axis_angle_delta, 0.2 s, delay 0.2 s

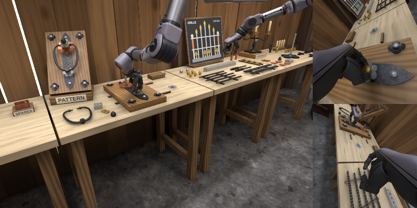R 231 -299 1032, 0 0 -100, 62 78 0, 7, tips 15 31 109, 22 61 110, 5 44 74, -11 40 66, -27 37 60. L 353 329 884, 1 -2 -100, -59 81 -2, 21, tips 15 -29 124, 22 -65 125, 5 -63 125, -12 -43 56, -28 -40 51. Base. Camera -668 814 1323, 78 -46 -43, -52 -85 -3

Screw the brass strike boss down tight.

right position: 0.0 0.0 0.0; gripper: 0.6; thumb: 0.0 0.1 0.0; index: 0.0 0.0 0.0; middle: 0.0 0.0 -0.1; ring: 0.0 0.0 -0.1; little: 0.0 0.1 -0.1
left position: -0.1 0.0 0.1; rotation: 0.00 -0.02 -1.00 10.7; gripper: 0.6; thumb: 0.7 -4.4 -2.3; index: -0.2 2.6 -1.1; middle: 0.0 2.2 -1.1; ring: 0.0 0.0 0.0; little: 0.0 0.0 0.0
